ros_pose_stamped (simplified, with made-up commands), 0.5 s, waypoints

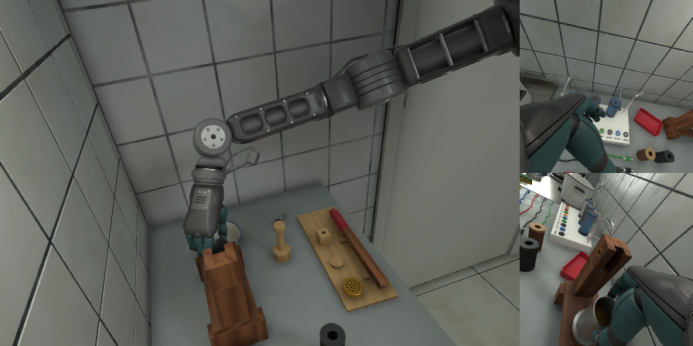R 709 -269 169, 0 0 -100, 53 85 0, 30, tips 15 15 124, 15 77 125, 6 44 73, -10 40 65. L 526 249 382, -10 -67 -74, -88 -29 38, 96, tips 15 12 123, 21 -106 124, 4 -106 125, -13 -107 122. Base. Camera 713 205 648, -19 -81 -55, -95 29 -10
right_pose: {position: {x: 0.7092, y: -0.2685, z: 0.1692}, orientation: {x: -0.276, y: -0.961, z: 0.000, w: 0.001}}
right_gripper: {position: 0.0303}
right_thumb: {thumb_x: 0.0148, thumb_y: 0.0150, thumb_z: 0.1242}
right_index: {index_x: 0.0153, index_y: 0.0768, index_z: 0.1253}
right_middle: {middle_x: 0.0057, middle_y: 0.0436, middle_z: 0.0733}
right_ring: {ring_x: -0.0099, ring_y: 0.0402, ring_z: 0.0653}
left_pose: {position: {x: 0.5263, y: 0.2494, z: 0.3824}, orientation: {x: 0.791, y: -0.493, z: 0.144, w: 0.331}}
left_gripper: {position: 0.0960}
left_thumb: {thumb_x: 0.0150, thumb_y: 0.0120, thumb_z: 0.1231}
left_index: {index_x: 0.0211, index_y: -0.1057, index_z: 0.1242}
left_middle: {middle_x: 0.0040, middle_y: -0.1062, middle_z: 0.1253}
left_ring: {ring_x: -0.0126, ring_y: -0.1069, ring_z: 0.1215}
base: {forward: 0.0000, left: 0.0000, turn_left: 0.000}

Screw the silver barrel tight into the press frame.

right_pose: {position: {x: 0.7080, y: -0.2679, z: 0.1676}, orientation: {x: -0.604, y: -0.797, z: 0.000, w: 0.004}}
right_gripper: {position: 0.0137}
right_thumb: {thumb_x: 0.0174, thumb_y: 0.0457, thumb_z: 0.1172}
right_index: {index_x: 0.0183, index_y: 0.0472, index_z: 0.1172}
right_middle: {middle_x: 0.0063, middle_y: 0.0437, middle_z: 0.0673}
right_ring: {ring_x: -0.0099, ring_y: 0.0402, ring_z: 0.0592}
left_pose: {position: {x: 0.5261, y: 0.2493, z: 0.3823}, orientation: {x: 0.792, y: -0.493, z: 0.144, w: 0.331}}
base: {forward: 0.0001, left: 0.0001, turn_left: 0.000}
